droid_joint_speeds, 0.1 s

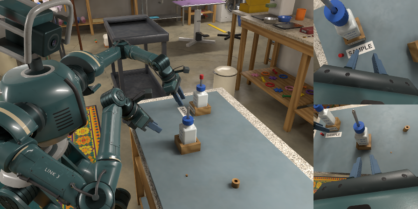R joints 68 12 -66 124 -136 94 52, 391 81 168, 51 46 -73, 67 -74 0, 25. L joints 76 85 -74 124 -112 78 37, 429 395 110, 42 14 -90, -3 -99 -17, 40. Torso joints 319. Base. Camera 601 -647 703, -23 83 -50, 97 25 -3

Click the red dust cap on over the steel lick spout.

[0.00, 0.00, 0.00, 0.00, 0.00, 0.00, 0.00, 0.78, -0.15, 0.29, -0.07, 0.07, -0.29, -0.25, 0.59, 0.64, 0.000, 0.000, 0.000, 0.00]
